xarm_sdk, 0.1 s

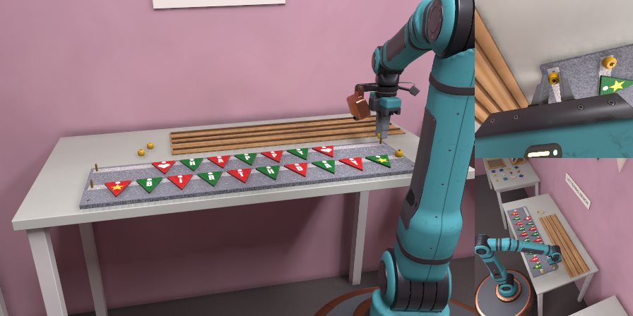R 451 -211 48, 0 0 -100, -98 22 0, 20. Camera -554 694 499, 86 -36 -38, -39 -92 -3
arm.set_servo_cartesian([451.2, -210.9, 47.9, 179.8, 0.2, -102.7])
arm.set_gripper_position(152)

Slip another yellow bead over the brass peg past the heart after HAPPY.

arm.set_servo_cartesian([451.1, -211.1, 33.8, 179.9, 0.1, -102.7])
arm.set_gripper_position(0)
